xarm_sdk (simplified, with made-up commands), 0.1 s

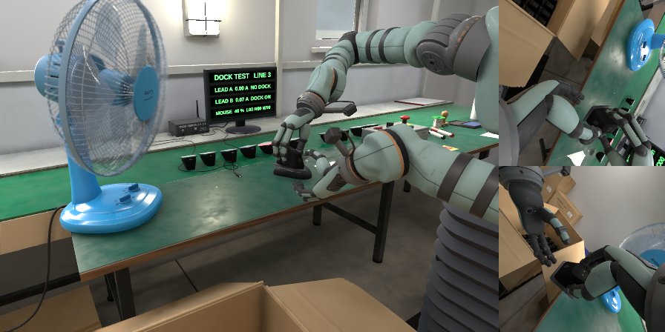R 386 -360 897, 25 5 -97, 95 17 25, 31, tips 14 17 104, 19 60 105, 4 61 105. L 397 -298 889, -16 -99 4, -27 9 96, 58, tips 13 -4 104, 18 -75 105, 4 -75 105. Camera 816 171 1118, -50 -80 -33, -85 53 -1
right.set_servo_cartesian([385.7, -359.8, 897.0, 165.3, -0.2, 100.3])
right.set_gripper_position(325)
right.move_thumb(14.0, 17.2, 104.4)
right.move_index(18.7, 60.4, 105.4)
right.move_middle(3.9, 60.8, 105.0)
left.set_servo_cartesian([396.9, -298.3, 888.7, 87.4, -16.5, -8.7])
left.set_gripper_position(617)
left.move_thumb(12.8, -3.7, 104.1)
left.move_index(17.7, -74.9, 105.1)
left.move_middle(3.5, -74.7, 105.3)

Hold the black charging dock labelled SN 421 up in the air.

right.set_servo_cartesian([385.6, -359.8, 897.1, 165.3, -0.2, 100.3])
right.set_gripper_position(169)
right.move_thumb(15.8, 47.1, 93.5)
right.move_index(17.4, 40.3, 99.2)
right.move_middle(3.3, 49.4, 101.5)
left.set_servo_cartesian([394.5, -309.4, 891.1, 87.1, -17.1, -9.1])
left.set_gripper_position(596)
left.move_thumb(12.8, -4.7, 104.1)
left.move_index(17.7, -73.9, 105.1)
left.move_middle(3.6, -73.7, 105.3)
